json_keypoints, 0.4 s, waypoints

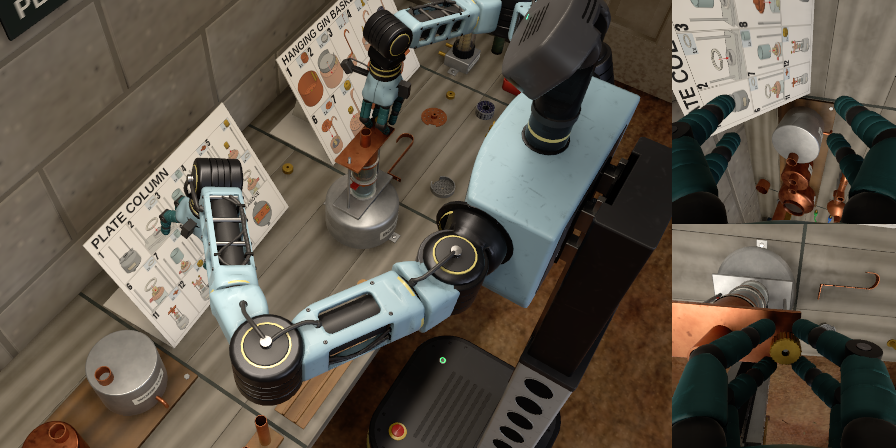R 401 -138 280, 0 0 -100, 10 -100 0, 13, tips 19 -14 131, 19 15 131, -19 15 131, -19 -14 131. L 512 304 302, 34 6 -94, -94 2 -34, 79, tips 19 48 131, 19 -47 131, -19 -48 131, -19 48 131. Base. Camera -86 756 1358, 32 -48 -82, -83 -56 0
{"right": {"points": [400.8, -138.3, 399.9, 399.2, -121.9, 280.0, 402.4, -154.5, 279.9], "thumb": [19.0, -14.4, 131.5], "index": [18.6, 14.6, 131.0], "middle": [-18.6, 14.6, 131.1], "ring": [-18.6, -14.4, 130.9]}, "left": {"points": [471.4, 297.4, 415.0, 465.7, 305.3, 285.4, 559.1, 303.6, 319.4], "thumb": [18.6, 48.1, 130.9], "index": [18.6, -47.5, 131.2], "middle": [-18.6, -48.0, 131.3], "ring": [-18.6, 47.6, 131.1]}, "base": [0.0, 0.0, 0.000]}

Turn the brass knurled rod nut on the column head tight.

{"right": {"points": [400.8, -138.8, 400.2, 384.9, -132.8, 280.3, 416.4, -144.5, 280.2], "thumb": [19.0, -14.1, 131.2], "index": [18.6, 14.8, 131.3], "middle": [-18.6, 14.0, 130.9], "ring": [-18.6, -14.2, 130.6]}, "left": {"points": [471.2, 297.1, 415.1, 465.6, 305.1, 285.6, 558.9, 303.4, 319.5], "thumb": [18.6, 47.7, 130.7], "index": [18.6, -47.8, 131.2], "middle": [-18.6, -48.4, 131.2], "ring": [-18.6, 47.8, 131.1]}}
